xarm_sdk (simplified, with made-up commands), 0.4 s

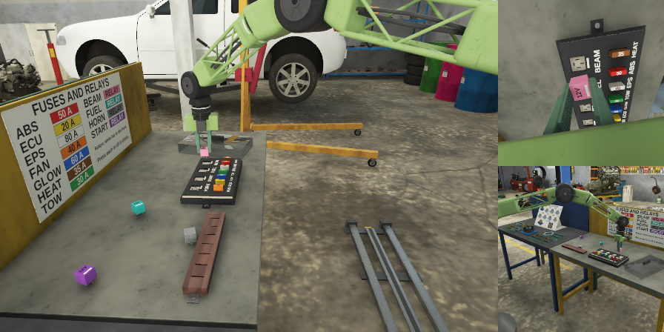R 1102 -281 82, -1 1 -100, -87 -49 1, 28. Base. Camera 484 572 510, 42 -81 -42, -89 -45 -2
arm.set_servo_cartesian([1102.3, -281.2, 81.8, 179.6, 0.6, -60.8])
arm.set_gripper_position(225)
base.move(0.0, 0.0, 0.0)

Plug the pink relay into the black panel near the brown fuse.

arm.set_servo_cartesian([1113.9, -298.8, 55.9, 180.2, 0.0, -67.3])
arm.set_gripper_position(0)
base.move(0.0, -0.2, 0.0)
